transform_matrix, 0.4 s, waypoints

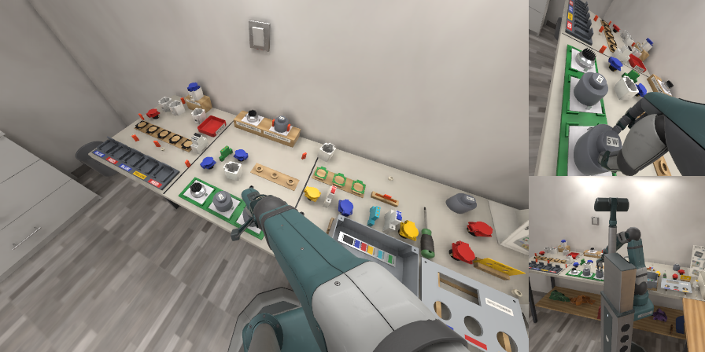R -24 492 78, 0 0 -100, -14 99 0, 18, tips 15 23 124, 15 69 126, 7 44 63. Base. Head 76 55. Camera -43 243 633, 14 56 -82, 97 -24 0
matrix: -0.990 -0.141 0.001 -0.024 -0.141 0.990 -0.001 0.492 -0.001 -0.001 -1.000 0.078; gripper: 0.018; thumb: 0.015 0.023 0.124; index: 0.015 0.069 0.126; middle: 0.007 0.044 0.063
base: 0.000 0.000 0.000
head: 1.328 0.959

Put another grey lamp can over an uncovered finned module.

matrix: -0.990 -0.142 0.000 -0.025 -0.142 0.990 0.000 0.492 0.000 0.000 -1.000 0.077; gripper: 0.026; thumb: 0.015 0.015 0.125; index: 0.015 0.077 0.126; middle: 0.007 0.044 0.064
